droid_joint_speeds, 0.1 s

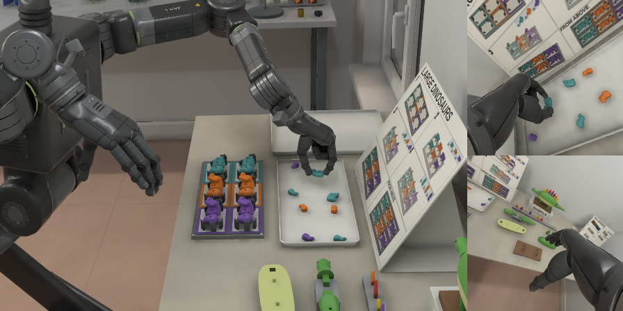R joints 105 90 -58 121 -87 94 -149, 357 -398 312, 0 0 -100, 100 0 0, 96, tips 15 -12 123, 21 106 124, 4 106 125, -13 107 122, -28 104 102. L joints 100 37 -111 98 52 -65 89, 574 171 43, 0 0 -100, -97 -23 0, 12, tips 15 -28 125, 15 -66 125, 6 -44 71, -10 -40 63, -21 -39 57. Torso joints 240. Base. Camera 779 -1266 827, -24 86 -46, 97 25 -4

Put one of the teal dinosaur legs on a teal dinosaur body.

[0.02, -0.01, 0.02, -0.01, 0.01, 0.02, 0.00, 0.00, 0.000, 0.000, 0.000, 0.000, 0.000, 0.000, 0.000, 0.000, 0.000, 0.000, 0.000, 0.000, 0.000, 0.000, 0.000, 0.12, 0.12, -0.07, 0.24, 0.01, -0.01, 0.01, 0.92, 0.000, 0.000, 0.000, 0.000, 0.000, 0.000, 0.000, 0.000, 0.000, 0.000, 0.000, 0.000, 0.000, 0.000, 0.000, -0.006, 0.000, 0.000, 0.00]
